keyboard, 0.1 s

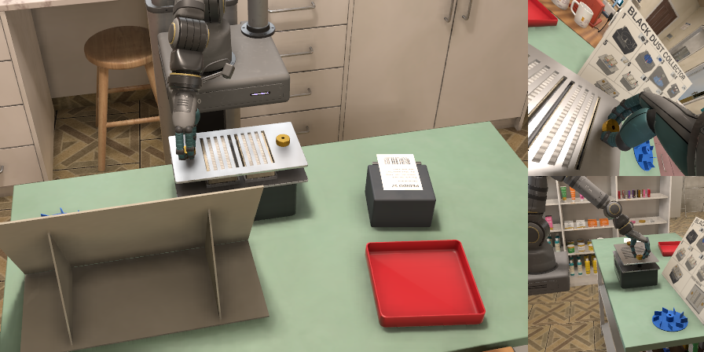R -148 828 1085, 0 100 1, -15 1 -99, 20, tips 14 23 104, 20 55 105, 6 57 105. Base. Camera 1748, 0 64 77, 100 0 0

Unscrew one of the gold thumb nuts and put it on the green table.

> q5 x15
